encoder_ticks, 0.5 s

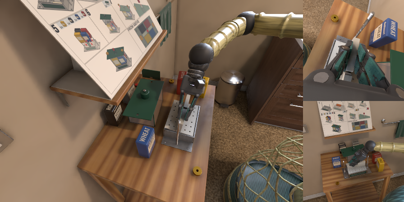R joints 79 27 96 110 90 54 -23, 641 192 116, -2 65 -76, 98 16 11, 16. Torso joints 638. Camera 541 567 581, 38 -59 -71, -87 -49 -7
2952,2359,3140,3297,3071,2663,1791,16,638

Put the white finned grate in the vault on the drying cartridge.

2947,2360,3136,3301,3063,2664,1794,9,637
